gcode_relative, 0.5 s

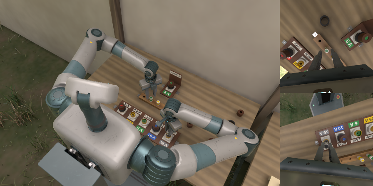R 381 -128 98, 0 1 -100, 42 91 0, 20. L 541 96 79, -1 0 -100, 85 -53 0, 39. Base. Camera -150 -356 1292, 45 35 -82, 56 -83 -4

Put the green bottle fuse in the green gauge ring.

T1 G91 G1 X1.1 Y-0.2 Z-7.5 A0.0 B0.0 C0.0 S0.0
T2 G91 G1 X1.8 Y0.4 Z-17.2
